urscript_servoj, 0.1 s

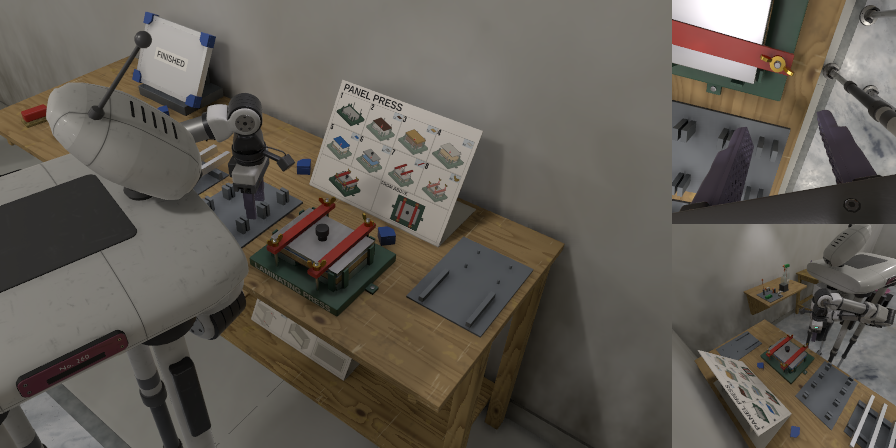R joints -112 108 49 130 48 106 16, 444 170 195, 0 0 -100, -73 -69 0, 54. Torso joints 488. Base. Camera -38 -783 1029, 45 62 -65, 80 -60 -1
servoj([-1.9577, 1.8907, 0.8582, 2.2608, 0.8427, 1.8530, 0.2837])
rq_move(131)
set_torso([0.488])
set_base([0.000, 0.000, 0.0000])

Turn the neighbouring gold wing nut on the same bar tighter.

servoj([-2.0167, 1.9118, 0.8103, 2.1915, 0.8072, 1.9156, 0.3659])
set_base([0.000, 0.000, -0.0002])
